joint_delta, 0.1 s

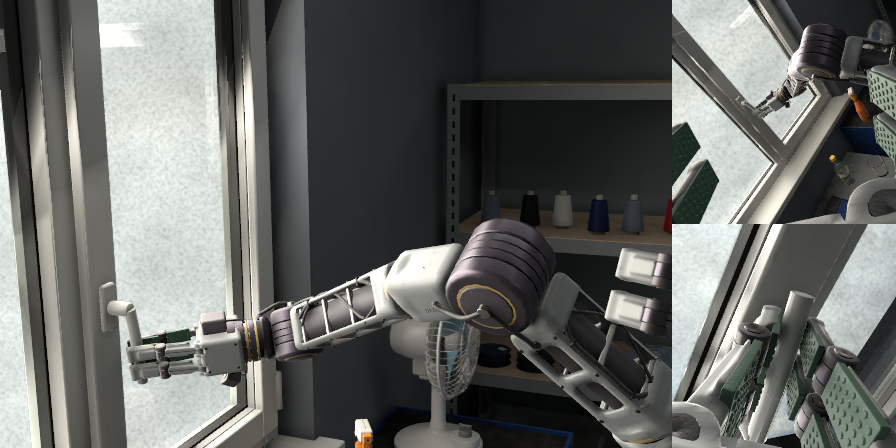R joints 138 8 120 91 135 60 53, 641 -729 1440, 97 -22 -10, 20 96 -17, 16. L joints 76 23 -13 117 -74 73 -11, 351 20 1684, 1 -100 -7, -95 1 -31, 112. Torso joints 496. Camera 798 483 1856, -35 -92 -18, -93 36 -2

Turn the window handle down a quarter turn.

R507524549495558511512484 L498500500499500500497500
